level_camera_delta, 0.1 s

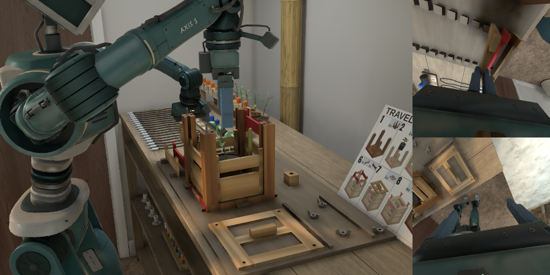R 25 242 833, -1 100 0, 3 0 -100, 110. L -84 505 1479, -10 97 23, -91 0 -41, 7. Base. Camera 638, -1 33 94, 100 4 0

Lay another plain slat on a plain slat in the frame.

R500500500 L511462486501487500493 B500500500
